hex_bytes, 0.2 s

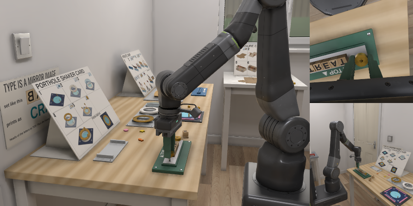R 43 396 861, 0 100 0, -39 0 -92, 25. Base. Camera 452, 0 26 97, 100 1 0

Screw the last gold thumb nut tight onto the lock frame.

8007F483F800800800D30800800800
